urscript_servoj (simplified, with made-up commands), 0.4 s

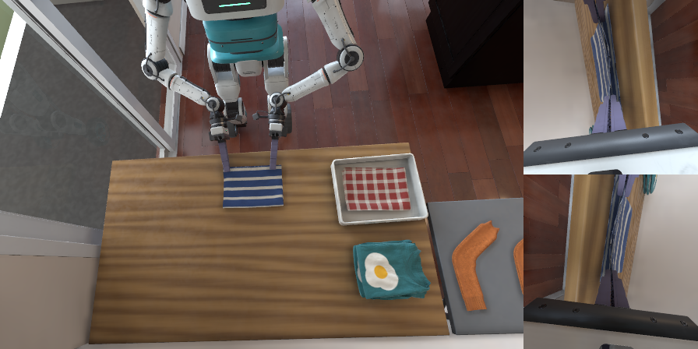R joints 20 27 -60 99 -34 -51 -10, 570 -100 823, 92 10 -37, 38 -1 93, 3. L joints 48 32 -96 98 -27 -62 15, 573 86 824, 92 -14 -37, -37 1 -93, 3. Torso joints 397. Base. Camera 947 100 1899, -30 -5 -95, 4 100 -7
right: servoj([0.3507, 0.4742, -1.0391, 1.7192, -0.5903, -0.8939, -0.1815])
right: rq_move(249)
left: servoj([0.8459, 0.5542, -1.6815, 1.7032, -0.4676, -1.0782, 0.2697])
left: rq_move(249)
set_torso([0.397])
set_base([0.000, 0.000, 0.0000])

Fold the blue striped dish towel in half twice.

right: servoj([0.3635, 0.4768, -1.0351, 1.7354, -0.5639, -0.9060, -0.2038])
right: rq_move(212)
left: servoj([0.8601, 0.5587, -1.6726, 1.7171, -0.4448, -1.0789, 0.2507])
left: rq_move(212)
